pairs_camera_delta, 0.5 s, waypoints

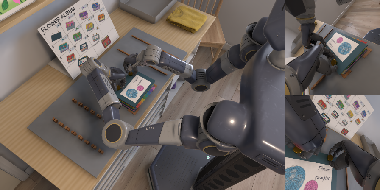R -60 -117 1111, -7 55 83, -67 -64 37, 16, tips 9 30 124, 25 63 126, 5 58 123, -10 43 56, -22 41 51. L -120 -39 1054, -7 56 83, -75 52 -41, 20, tips 16 -29 124, 24 -63 126, 6 -65 126, -10 -43 56, -22 -42 51. Base. Camera 941, 7 -56 -83

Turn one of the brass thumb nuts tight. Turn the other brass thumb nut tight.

R: position x=-2 y=+3 z=-2 rotation rx=+1.1 ry=-11.2 rz=-16.5 grip=+19 thumb thumb_x=+6 thumb_y=-8 thumb_z=+0 index index_x=-1 index_y=+8 index_z=+0 middle middle_x=+2 middle_y=+15 middle_z=+2 ring ring_x=+0 ring_y=-2 ring_z=+6 little little_x=+1 little_y=-2 little_z=+5 | L: position x=-1 y=+1 z=+0 grip=+15 thumb thumb_x=+0 thumb_y=+6 thumb_z=+0 index index_x=-1 index_y=-9 index_z=-1 middle middle_x=+0 middle_y=-7 middle_z=+0 ring ring_x=+0 ring_y=+2 ring_z=+6 little little_x=+1 little_y=+2 little_z=+5 | base forward=+0 left=+0 turn_left=+0.0
